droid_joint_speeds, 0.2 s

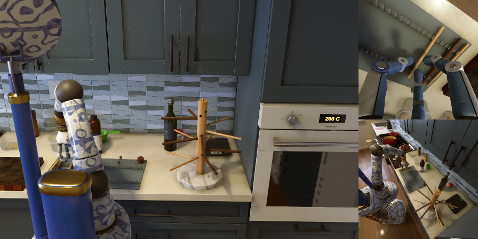R joints -41 21 -9 106 3 54 -60, 424 235 106, 0 -1 -100, 0 100 -1, 23, tips 0 -20 146, 17 10 147, -17 10 147. Torso joints 575. Base. Camera -969 -372 906, 92 5 -38, 6 -100 1

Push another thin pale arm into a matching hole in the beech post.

[-0.09, 0.30, 0.11, 0.03, 0.02, -0.35, 0.12, 0.84, 0.000, 0.000, 0.000, 0.000, 0.000, 0.000, 0.000, 0.000, 0.000, 0.000, 0.000, 0.000, 0.00]
